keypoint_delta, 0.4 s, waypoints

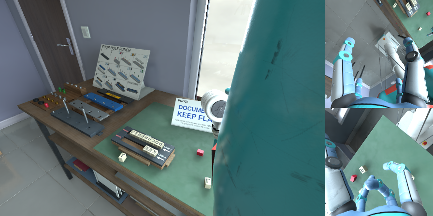R 212 376 255, 37 89 -26, -72 46 52, 73, tips 0 -104 101, 22 0 123, 0 -17 79, -22 0 123. L -203 -11 104, 0 100 0, 50 0 87, 126, tips 0 73 123, 73 0 123, 0 -73 123, -73 0 123. Base. Head -60 32. Camera 466, 0 53 85, 100 0 0

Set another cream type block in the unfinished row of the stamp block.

R578500559418554517446493560t500499500i499500500m500500500r500500500 L501500500500499499500499499 B500500500
